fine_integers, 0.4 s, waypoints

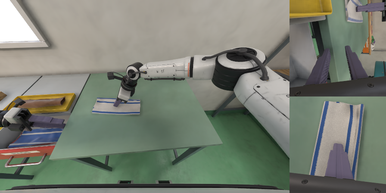R 488 165 869, 1 50 -86, 100 -2 0, 0. L 369 415 866, 8 -91 -41, 3 -41 91, 36. Base. Head 0 48. Camera 148 0 1314, 67 0 -74, 0 -100 0
48776,16510,86896,-19491,-19030,-5272,0,36864,41527,86563,19924,829,526,3604,0,0,0,-9,8392

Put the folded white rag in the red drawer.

38265,25615,86790,-18408,-19983,-4945,133,36962,41524,86663,19929,827,523,3605,-5,-2,-1,-9,8396
